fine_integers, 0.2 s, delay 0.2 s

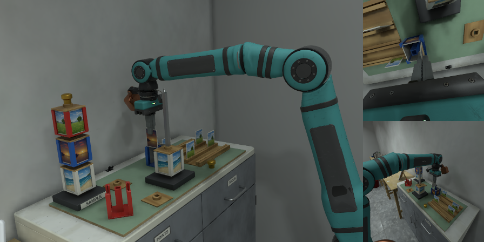R 748 -174 154, 0 0 -100, 38 93 0, 1. Camera 311 1012 520, 25 -93 -26, -97 -24 -6
74751,-17390,15432,6066,30817,31,127

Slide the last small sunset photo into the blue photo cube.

74808,-17357,14737,6062,30818,29,27
